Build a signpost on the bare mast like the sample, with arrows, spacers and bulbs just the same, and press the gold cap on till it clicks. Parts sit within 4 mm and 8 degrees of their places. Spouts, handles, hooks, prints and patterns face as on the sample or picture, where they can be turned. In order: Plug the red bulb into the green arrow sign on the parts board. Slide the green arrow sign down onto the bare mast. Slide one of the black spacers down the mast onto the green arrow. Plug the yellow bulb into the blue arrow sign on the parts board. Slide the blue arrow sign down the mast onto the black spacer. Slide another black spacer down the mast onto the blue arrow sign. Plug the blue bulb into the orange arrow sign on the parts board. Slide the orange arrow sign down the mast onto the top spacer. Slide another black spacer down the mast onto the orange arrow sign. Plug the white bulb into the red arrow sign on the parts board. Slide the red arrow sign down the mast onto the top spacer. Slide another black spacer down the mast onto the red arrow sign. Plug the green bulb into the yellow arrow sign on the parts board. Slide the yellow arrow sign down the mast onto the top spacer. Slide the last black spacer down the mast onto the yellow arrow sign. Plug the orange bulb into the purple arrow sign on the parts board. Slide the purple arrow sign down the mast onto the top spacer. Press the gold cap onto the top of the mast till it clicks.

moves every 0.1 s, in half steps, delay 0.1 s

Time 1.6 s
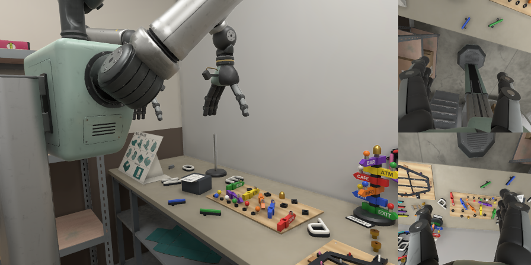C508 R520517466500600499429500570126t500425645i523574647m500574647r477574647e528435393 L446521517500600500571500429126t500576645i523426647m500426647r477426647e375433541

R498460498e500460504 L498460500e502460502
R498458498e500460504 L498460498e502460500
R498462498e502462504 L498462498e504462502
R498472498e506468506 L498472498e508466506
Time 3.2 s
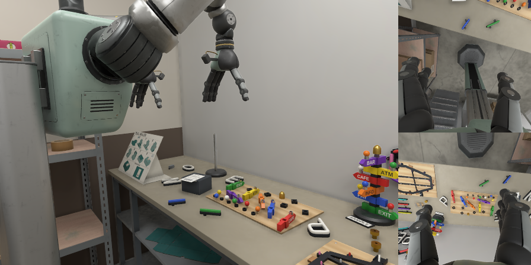C508 R520504466500600499429500570126t500425645i523574647m500574647r477574647e529422393 L446509517500600500571500429126t500576645i523409638m500426647r477409638e375420542

Li500491493r500491493
hold
hold
L498506498t500496500m500504500
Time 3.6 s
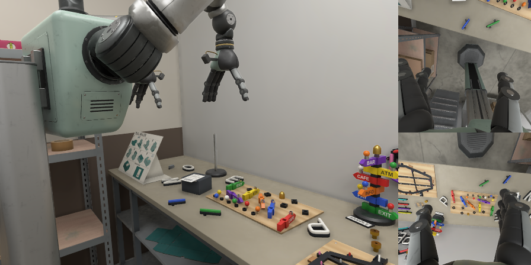C508 R520504466500600499429500570126t500425645i523574647m500574647r477574647e529422393 L446509517500600500571500429126t500576645i523398630m500426647r477398630e375420542

L498518498t500493500m500507500
L498536498t500490500m500510500
L498554500t500489500m500510500
L498572500t500491500m500511500
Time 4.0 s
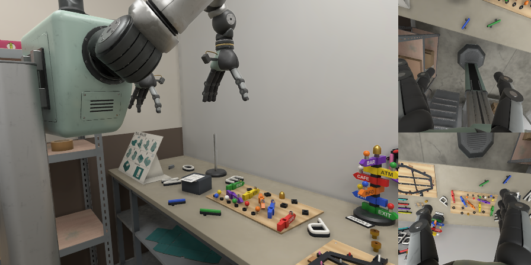C508 R520504466500600499429500570126t500425645i523574647m500574647r477574647e529422393 L446515517500600500571500429115t500567645i523398630m500435647r477398630e377422543

L498588498t500492500m500511500
L498594498t500494500m500511500e541540523
L498596498t500494500m500511500e543542521
L496588498t500494499m500511500e541544521
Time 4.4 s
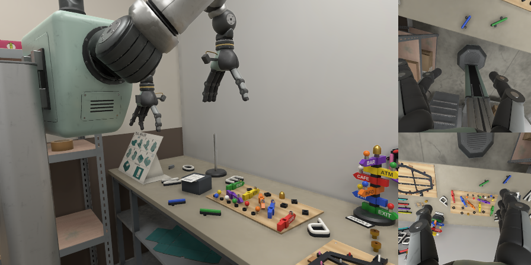C508 R520505466500600499429500570126t500425645i523574647m500574647r477574647e529422393 L446534517499600499571500429092t500558646i523398630m500448647r477398630e384430549

L496572498t500493499m500511500
L498552498t500492499m500511500
L498534498t500491500m500512500
L498518498t500491500m500512500
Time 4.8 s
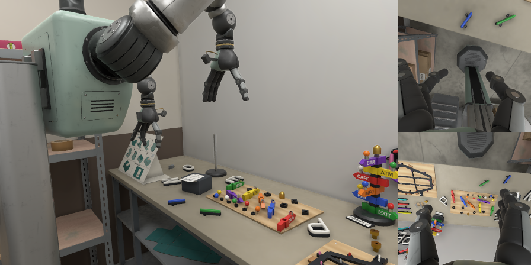C508 R520504466500600499429500570126t500425645i523574647m500574647r477574647e529422393 L446549517500600499571500429072t500551645i523398630m500461647r477398630e392438552

Lt500491500m500512500
Lt500491500m500505500
Lt500491500m500505500
Lt500490500
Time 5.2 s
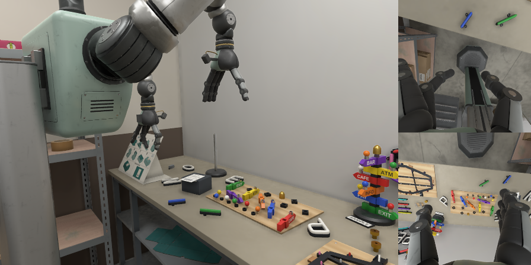C508 R520504466500600499429500570126t500425645i523574647m500574647r477574647e529422393 L446551517500600499571500429051t500541645i523398630m500472647r477398630e393440553

Lt500489500
Lt500495500m500502500
L496498498t500491498i500501501m500516495r500501501
Lt500498500i500500499m500501500r500500499
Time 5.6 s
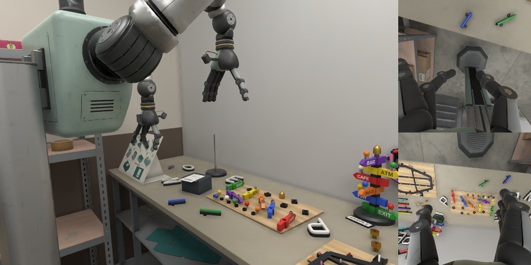C508 R520504466500600499429500570126t500425645i523574647m500574647r477574647e529422393 L446551517500600499571500429039t500532645i523398630m500476647r477398630e393440553

Lt500496500
Lt500497501
Lt500497500
Li500498498m500498500r500498498
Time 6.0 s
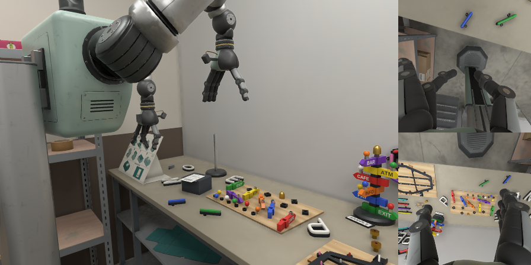C508 R520504466500600499429500570126t500425645i523574647m500574647r477574647e529422393 L445551517500600499571500430033t500528645i523401633m500477647r477401633e393440553

B500501496
Li500498498r500498498 B500503489
Li500495496 B499505482
Lr500498498 B499507475
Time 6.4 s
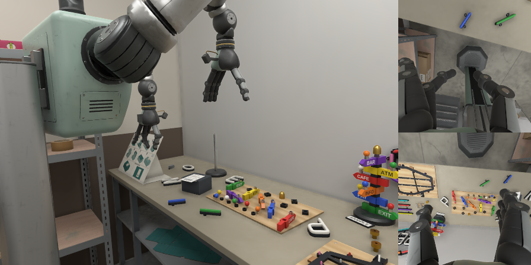C508 R520504465500600499430500571126t500425645i523574647m500574647r477574647e528422392 L447551516500600499570500428033t500527645i523403634m500476647r477403634e394440554

B499510468
B499512461
Li500498498r500496496 B499513455
B499514450
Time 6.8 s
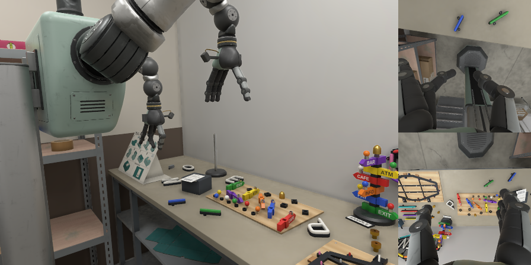C508 R521504455500600499439500579126t500425645i523574647m500574647r477574647e521422383 L453551514500600499561500421033t500527645i523399630m500476647r477405635e403440557

B499516445
Li500498498 B498518439
B498519433
Li500497497 B499520430
